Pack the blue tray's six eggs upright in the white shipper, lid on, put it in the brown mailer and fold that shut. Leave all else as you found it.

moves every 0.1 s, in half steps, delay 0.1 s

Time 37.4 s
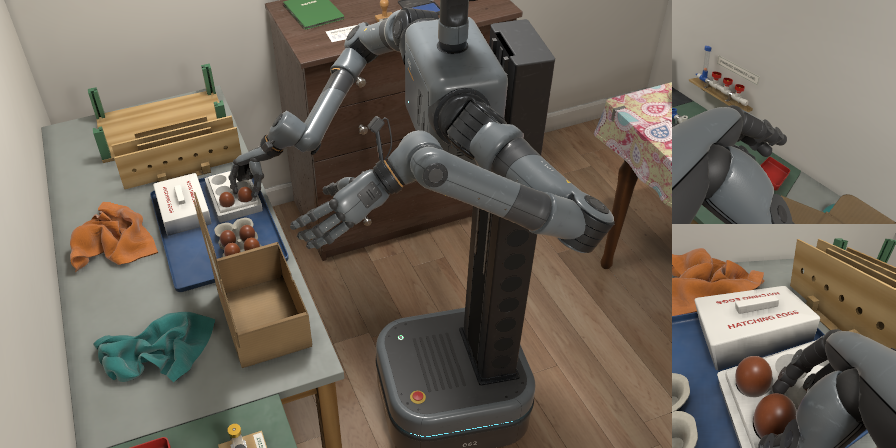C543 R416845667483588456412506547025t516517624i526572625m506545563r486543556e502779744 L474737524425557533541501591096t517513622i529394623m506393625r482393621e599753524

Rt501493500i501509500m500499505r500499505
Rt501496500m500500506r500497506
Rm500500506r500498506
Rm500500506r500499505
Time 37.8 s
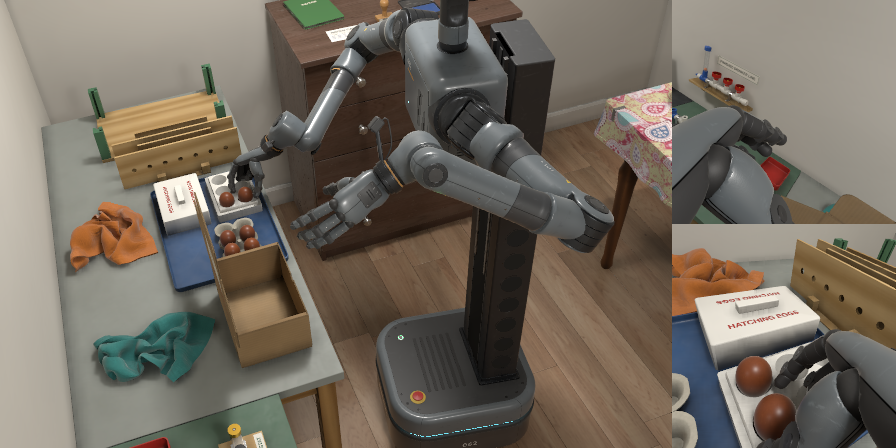C543 R416845667483588456412506547034t517511624i527580625m506545568r487540561e502779744 L474737524425557533541501591096t517513622i529394623m506393625r482393621e599753524

Rm500499505r500500504
R500498500
R500486500m500500502
R500470500m500500501
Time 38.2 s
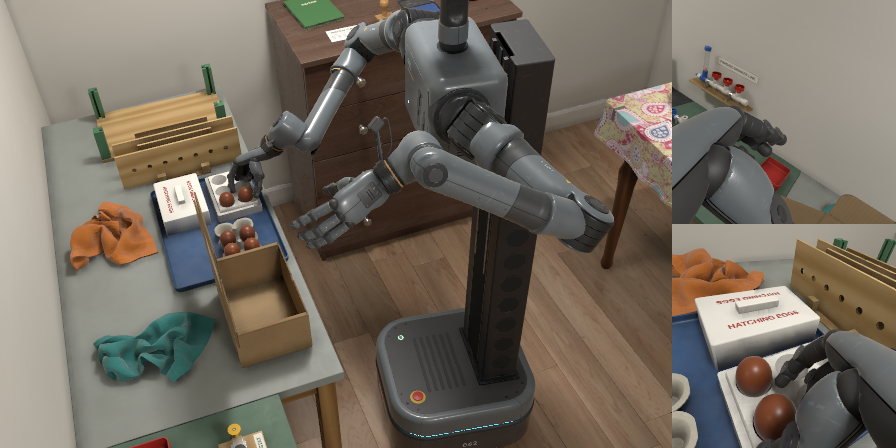C543 R416844667483588456412506547034t517511624i527581625m506544574r487540566e502779744 L474737524425557533541501591096t517513622i529394623m506393625r482393621e599753524

R501448496
R500434484503500500500
R496450452506502499500e462500476
R494478420510506501500e445528444
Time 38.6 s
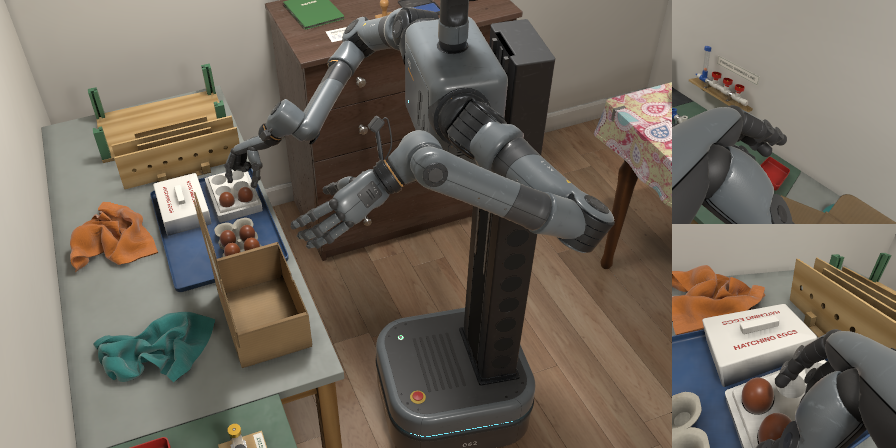C543 R415832664483589457412505547034t517511624i527581625m506544575r487540566e500776745 L474737524425557533541501591096t517513622i529394623m506393625r482393621e598753524

R493494403513506500500e442542420
R491498399514506502500e445540410
R493500400513506503500e447532404
R494500401512506502500e451524399
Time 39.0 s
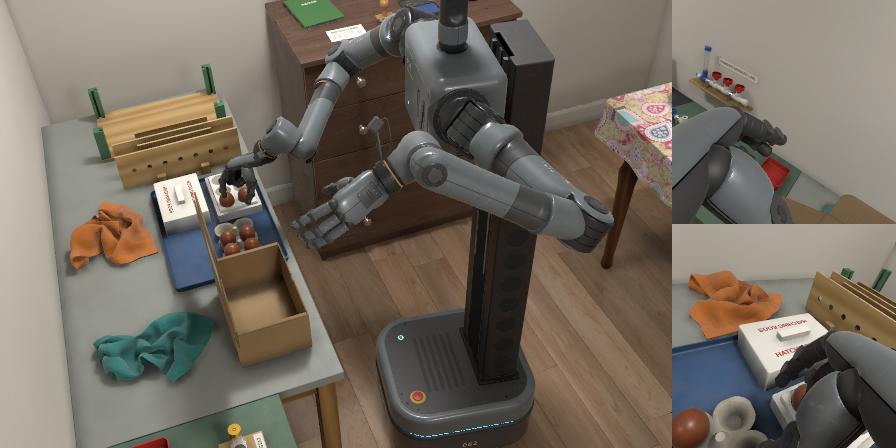C543 R414831643481592467414500551034t517511624i527581625m506544575r487540566e488783729 L474737524425557533541501591096t517513622i529394623m506393625r482393621e598753524

R496500402512506502500e457516396
R494502401513506503500e463510391
R493504408512506502500e472504396
R494506420510504501500e480498405
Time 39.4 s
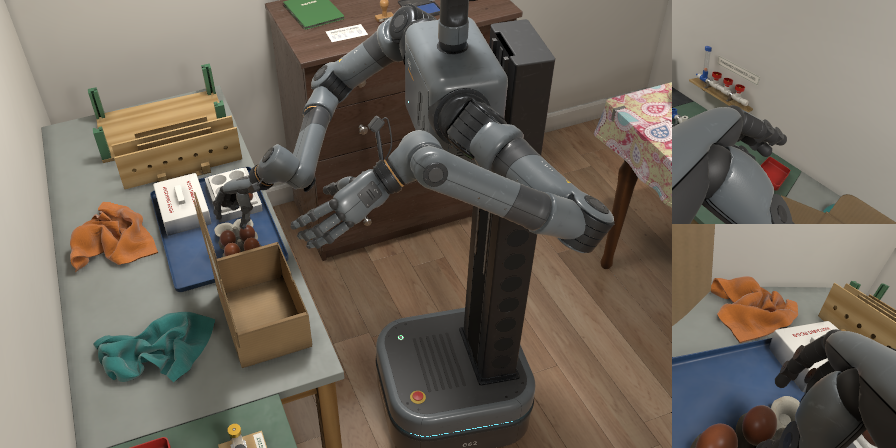C543 R412832622478595477416494555034t517511624i527581625m506544575r487540566e479787706 L474737524425557533541501591096t517513622i529394623m506393625r482393621e598753524

R497514451509504502500e491498435
R501522480506502502500
R501514496
R500504500500500500500
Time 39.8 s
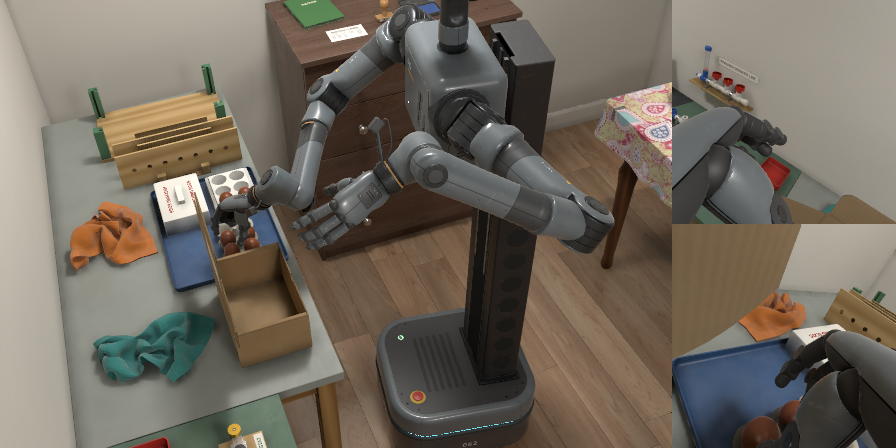C543 R412835612476596483418489556034t517511624i527581625m506544575r487540566e476787691 L474737524425557533541501591096t517513622i529394623m506393625r482393621e599753524

R499500502
hold
R500502500
R502512501
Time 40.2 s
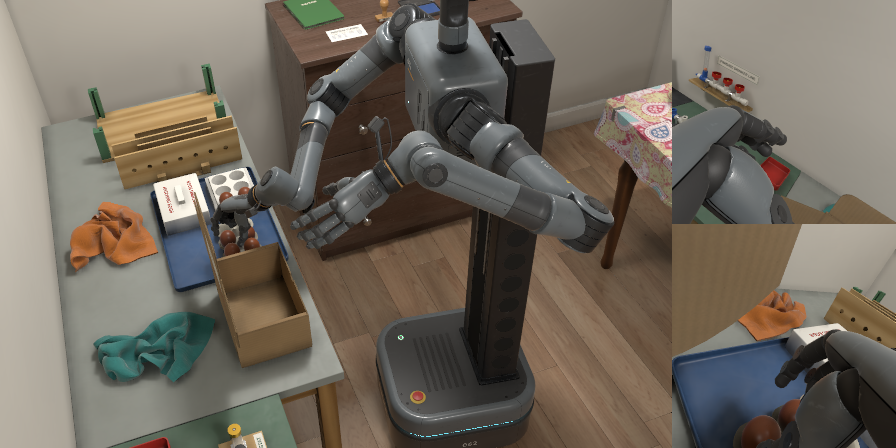C543 R412835612476596483418490556034t517511624i527581625m506544575r487540566e476787691 L474737524425557533541501591096t517513622i529394623m506393625r482393621e598753524

R502524501
R500532500
R500534500
R501534498
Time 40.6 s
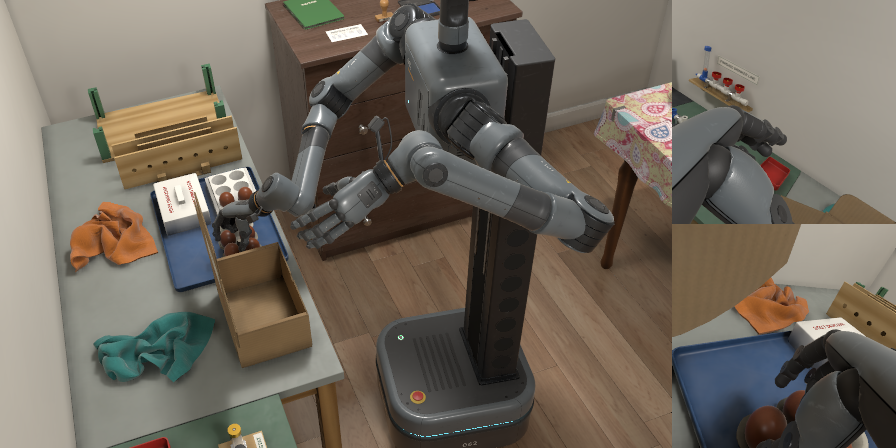C543 R412841612476596483418490556034t517511624i527581625m506544575r487540566e477788690 L474737524425557533541501591096t517513622i529394624m506393625r482393621e598753524

R503528500
R502514501
hold
R500500500
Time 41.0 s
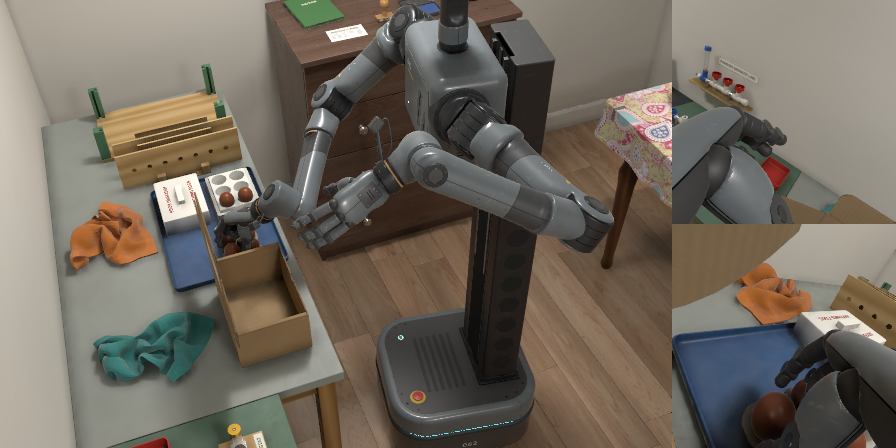C543 R412846612476596483418490556034t517511624i527581625m506544575r487540566e479790689 L474737524425557533541501591096t517513622i529394623m506393625r482393621e598753524

hold
Rt500503500i500497500
Rt500505500i499495500
hold
Rt500504500i499494500
Rt500504500i499494500
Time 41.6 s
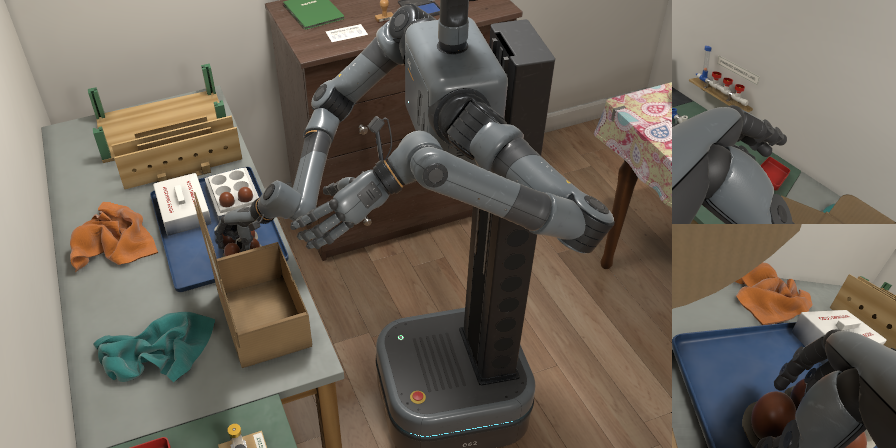C543 R412846612476596483418490556029t517515624i526577625m506544575r487540566e479790689 L474737524425557533541501591096t517513622i529394623m506393625r482393621e598753524

Ri499493500
Rt500504500i499493500
Rt500501500i500498499
Rt500503499i499495498
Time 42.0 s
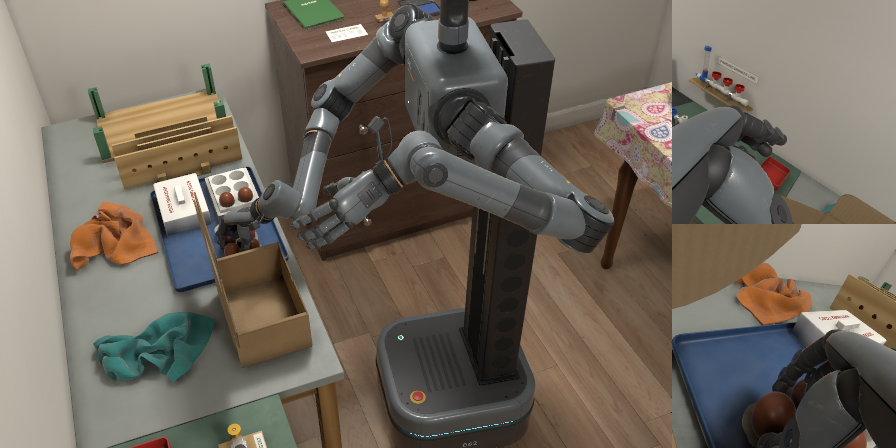C543 R412846612476596483418490556023t517518624i526571626m506544575r487540566e479790689 L474737524425557533541501591096t517513622i529394623m506393625r482393621e598753524

Rt501508499i500491498m500500497r500501498
R500498500t501511498i499488497r500500497
R500486500i499489498m500500497
R500470500t501511498i499489497m500500497r500500497e489490507
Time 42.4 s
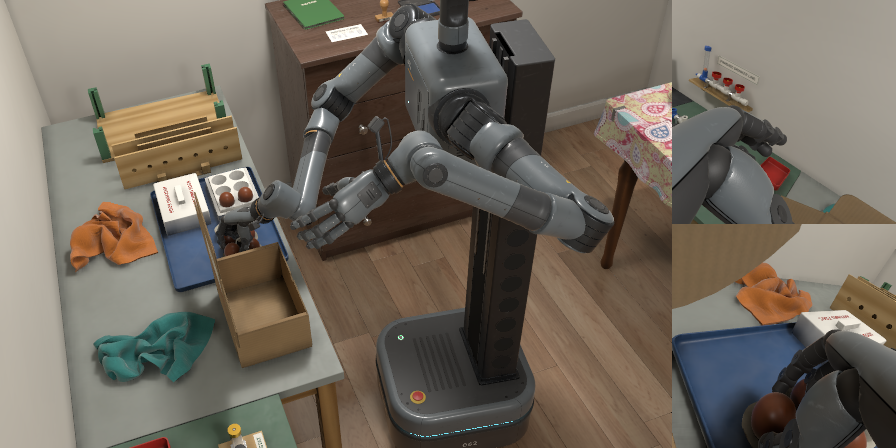C543 R412846612476596483418490556021t516518623i526569625m506544573r487540565e479790689 L474737524425557533541501591096t517513622i529394623m506393625r482393621e598753524

R500450503m500500497r500500497e485484511
R499436507m500500497e487484518
R494440532t503511499m500500497r500500497e490486536
R488454561500498500500e496488561
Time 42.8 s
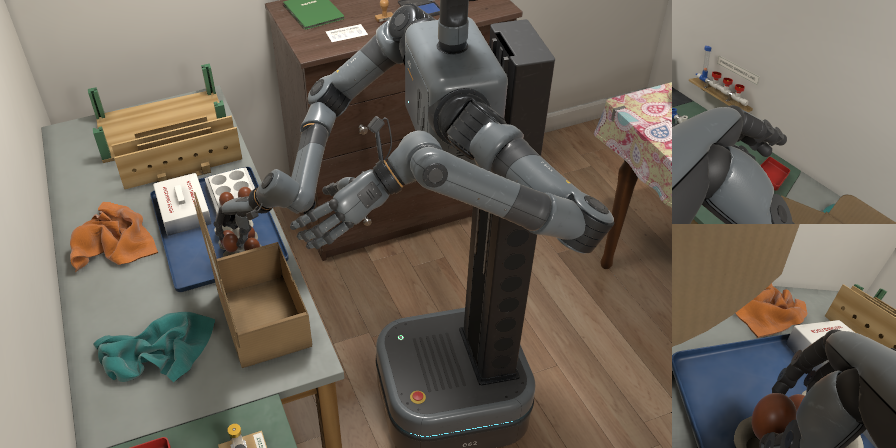C543 R412836613476596483418490556021t515519623i525569625m506544569r487540561e476787691 L474737524425557533541501591096t517513622i529394623m506393625r482393621e598753524

R483476582500496500500m500500497r500501497e504490579
R481490594500496500500e512490586
R482496597500496500500t502512498m500500497r500501498e518486585
R480496598500496500500e522482583
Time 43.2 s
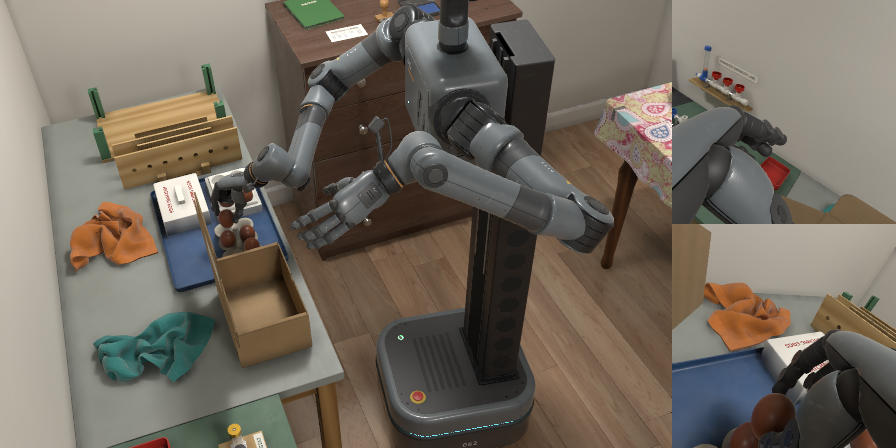C543 R409829629477596482417490554021t516518624i525568625m506544566r487541558e477785708 L474737524425557534541501591096t517513622i529394623m506393625r482393621e598753524

R482496597501496498500e525478579
R483496595501496498500m500501499r500502499e526476574
R480496595500496500500e529472571
R480498595500496500500e532468568
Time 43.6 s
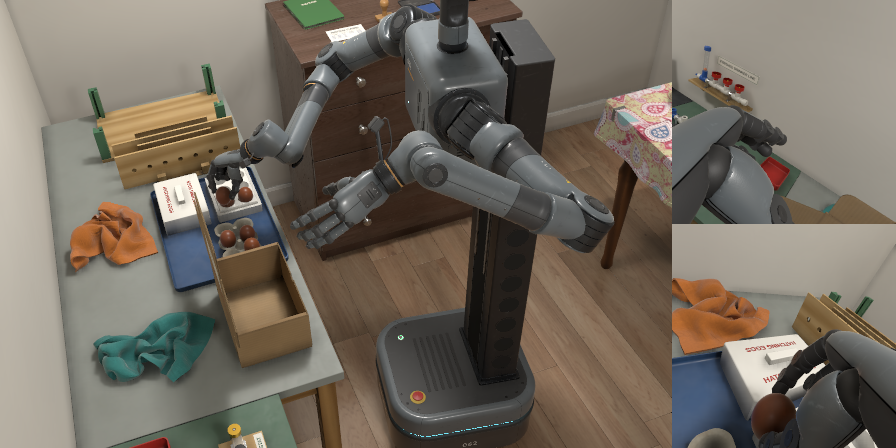C543 R404828651478596482415490552021t516519624i525569625m506544564r487542557e482780725 L474737524425557534541501591096t517513622i529394623m506393625r482393621e598753524

R482498590500496500500e531468560
R486502579500496500500e527472549
R490510552500496500500
R494516526
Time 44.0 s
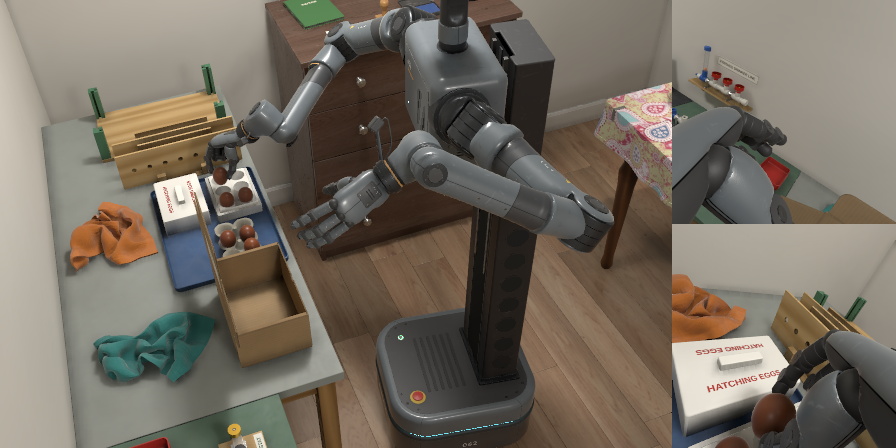C543 R400829671478596481413490549021t516519624i525569625m506545563r486543556e489773738 L474737524425557533541501591096t517513622i529394623m506393625r482393621e598753524

R497512510
hold
hold
hold
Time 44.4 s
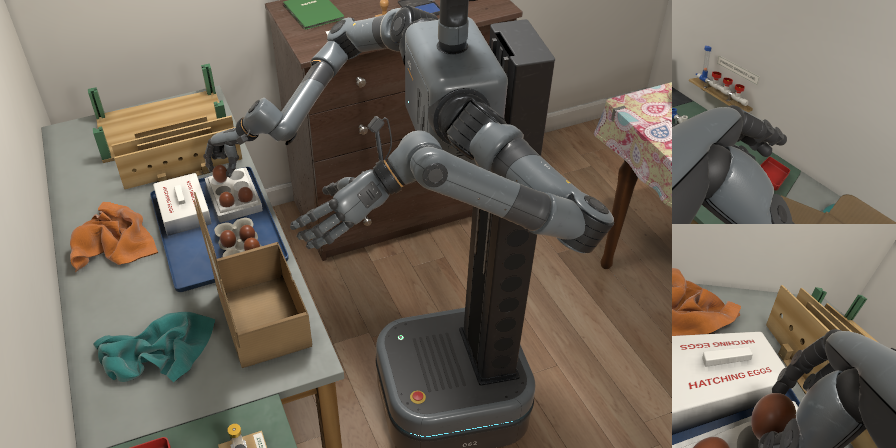C543 R399831674478596481413490548021t516519624i525569625m506545563r486543556e490773740 L474737524425557533541501591096t517513622i529394623m506393625r482393621e598753524

R500510500
R498524499
R498536499
R500540500
